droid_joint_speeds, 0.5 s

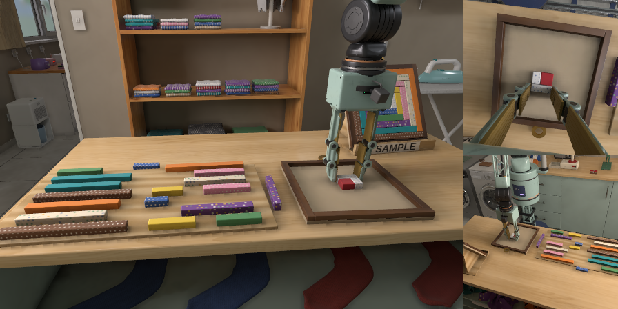R joints -17 49 107 0 24 19, 750 224 36, 0 0 -100, 3 100 0, 54. Torso joints 223. Base. Camera 105 560 371, 91 -7 -40, -8 -100 0

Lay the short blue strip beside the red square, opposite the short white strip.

[0.00, -0.01, 0.00, 0.00, 0.00, 0.00, 0.69, 0.000, 0.000, 0.000, 0.000]
